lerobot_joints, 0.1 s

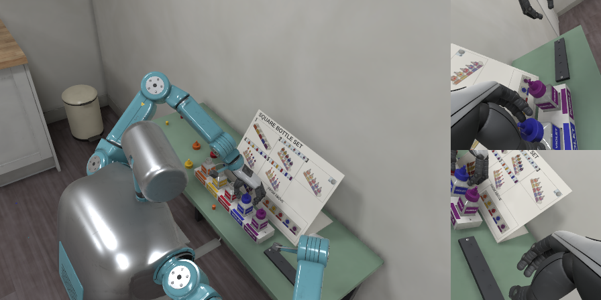R joints 125 88 -86 125 96 -76 17, 440 -341 153, -1 0 -100, 92 39 -1, 25, tips 15 27 124, 24 67 125, 6 66 125. L joints 147 15 -126 110 104 -27 36, 477 -28 104, 0 1 -100, -59 80 1, 44, tips 15 -17 124, 24 -77 126, 6 -76 125. Torso joints 198. Base. Camera -148 -657 1092, 47 58 -66, 81 -59 6
{"right_j1.pos": 125.4, "right_j2.pos": 88.2, "right_j3.pos": -85.7, "right_j4.pos": 125.4, "right_j5.pos": 96.0, "right_j6.pos": -75.7, "right_j7.pos": 17.0, "right_grip.pos": 26, "right_thumb_x.pos": 15.3, "right_thumb_y.pos": 26.9, "right_thumb_z.pos": 124.3, "right_index_x.pos": 23.6, "right_index_y.pos": 67.0, "right_index_z.pos": 125.2, "right_middle_x.pos": 6.4, "right_middle_y.pos": 66.4, "right_middle_z.pos": 125.0, "left_j1.pos": 147.4, "left_j2.pos": 14.7, "left_j3.pos": -125.5, "left_j4.pos": 110.5, "left_j5.pos": 104.2, "left_j6.pos": -27.4, "left_j7.pos": 35.9, "left_grip.pos": 46, "left_thumb_x.pos": 15.0, "left_thumb_y.pos": -17.4, "left_thumb_z.pos": 124.4, "left_index_x.pos": 23.6, "left_index_y.pos": -76.7, "left_index_z.pos": 125.8, "left_middle_x.pos": 6.3, "left_middle_y.pos": -76.3, "left_middle_z.pos": 125.3, "t1.pos": 198.5, "forward.pos": 0.0, "left.pos": 0.0, "turn_left.pos": 0.0}

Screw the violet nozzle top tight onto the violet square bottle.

{"right_j1.pos": 125.4, "right_j2.pos": 88.0, "right_j3.pos": -85.6, "right_j4.pos": 125.3, "right_j5.pos": 96.0, "right_j6.pos": -75.8, "right_j7.pos": 17.0, "right_grip.pos": 26, "right_thumb_x.pos": 15.3, "right_thumb_y.pos": 26.5, "right_thumb_z.pos": 124.6, "right_index_x.pos": 23.6, "right_index_y.pos": 67.2, "right_index_z.pos": 125.3, "right_middle_x.pos": 6.4, "right_middle_y.pos": 66.6, "right_middle_z.pos": 125.1, "left_j1.pos": 154.2, "left_j2.pos": 8.1, "left_j3.pos": -128.8, "left_j4.pos": 113.7, "left_j5.pos": 91.4, "left_j6.pos": -31.0, "left_j7.pos": 71.5, "left_grip.pos": 46, "left_thumb_x.pos": 15.1, "left_thumb_y.pos": -16.9, "left_thumb_z.pos": 124.4, "left_index_x.pos": 23.3, "left_index_y.pos": -77.5, "left_index_z.pos": 125.7, "left_middle_x.pos": 6.3, "left_middle_y.pos": -76.5, "left_middle_z.pos": 125.2, "t1.pos": 197.6, "forward.pos": 0.0, "left.pos": 0.0, "turn_left.pos": 0.0}
